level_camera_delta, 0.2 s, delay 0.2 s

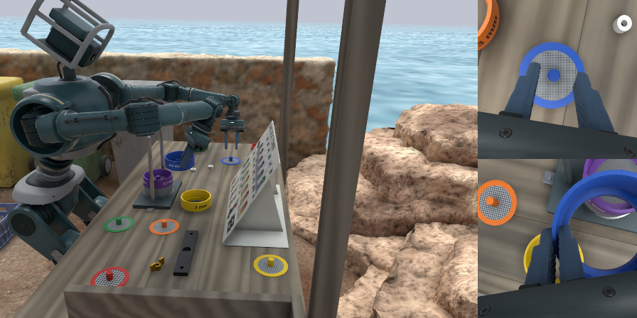R -179 459 1119, -46 87 -20, -39 0 92, 6. L -23 543 1536, -2 86 -50, -100 -1 4, 35. Base. Camera 613, 1 37 93, 100 -2 0

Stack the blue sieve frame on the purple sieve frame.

R434519522500462500494 L500500500500500500500 B500500500
